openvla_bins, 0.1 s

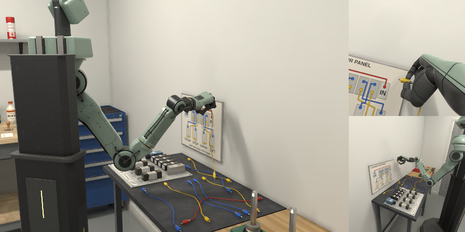R 178 -36 1732, 42 50 76, 70 -71 9, 0, tips 22 42 128, 24 68 130, 8 54 76, -13 52 67. Base. Camera 651, 0 -98 -19

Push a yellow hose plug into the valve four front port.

128 115 125 127 128 121 1 128 127 128 128 128 128 128 128 128 128 128 128 128 128 128
